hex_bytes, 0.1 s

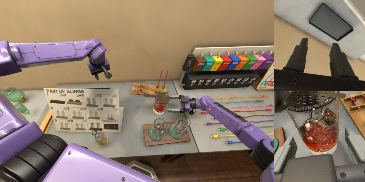R 222 615 387, -92 34 20, 21 0 98, 94. L -205 423 458, -18 94 29, -86 0 -50, 42. Base. Head 20 51. Camera 1537, 0 78 63, 100 0 0

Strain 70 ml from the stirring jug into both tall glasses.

7FF7FE89A80F8027FB0008008008008008008008CC800800800800800
